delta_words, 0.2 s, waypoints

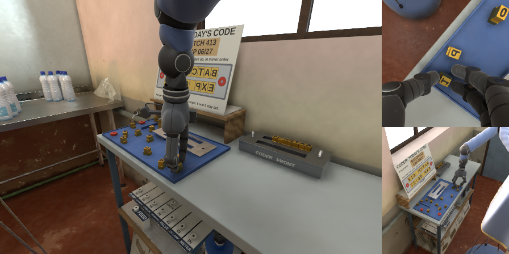R -47 277 456, -6 99 10, 12 -10 99, 19, tips 0 -21 177, 15 19 178, -15 20 178. Base. Camera 320, -1 36 93, 100 2 0

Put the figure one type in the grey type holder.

R left 1 down 4 tipaway 0 close 8t500505500i500496500m500495500 B500500500
